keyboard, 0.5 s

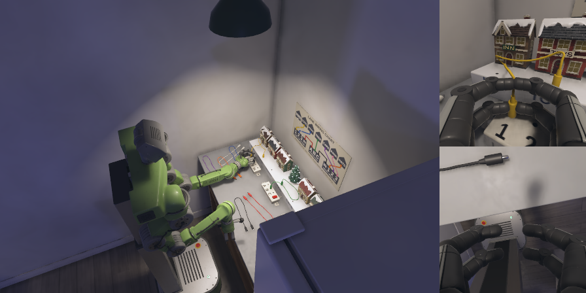R -49 1482 766, 0 100 0, 18 0 -98, 25, tips 18 -21 131, 18 20 130, -18 21 130, -18 -21 130. L 134 1467 1364, 70 8 71, 72 -1 -70, 0, tips 19 6 130, 18 -4 130, -18 -11 130, -18 11 130. Base. Camera 1532, -5 71 70, 100 7 0

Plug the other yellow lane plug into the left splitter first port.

R> d1 f1 w1 L> d2 r11 w1
